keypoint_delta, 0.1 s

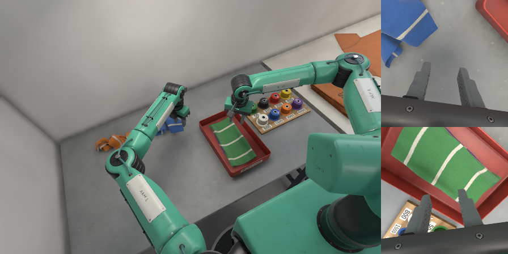R 144 768 587, 0 100 0, -95 0 33, 39. L -125 819 633, 0 100 0, 83 0 -55, 39. Base. Camera 957, -7 80 59, 100 9 0

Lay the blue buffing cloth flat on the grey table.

R493500508504500510499501491 L496506506505499507497499492 B500500500
